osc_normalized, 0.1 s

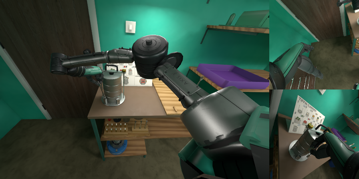R 633 -172 195, 10 -28 -95, 34 -89 30, 1, tips 15 37 124, 24 54 126, 6 52 125, -10 43 56, -22 42 51. L 458 244 330, 0 0 -100, -100 0 0, 96, tips 15 12 123, 21 -106 124, 4 -106 125, -13 -107 122, -28 -104 102. Base. Head -35 29. Camera 135 -52 501, 64 -50 -58, -57 -82 8

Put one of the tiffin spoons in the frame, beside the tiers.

[-0.001, -0.005, -0.022, 0.004, -0.019, 0.000, 1.00, 0.000, 0.000, 0.000, 0.000, 0.000, 0.000, 0.000, 0.000, 0.000, 0.000, 0.000, 0.000, 0.000, 0.000, 0.000, 0.000, 0.000, 0.000, 0.000, 0.000, 0.000, -1.00, 0.000, 0.000, 0.000, 0.000, 0.000, 0.000, 0.000, 0.000, 0.000, 0.000, 0.000, 0.000, 0.000, 0.000, 0.000, 0.000, 0.000, 0.000, 0.000, 0.000]
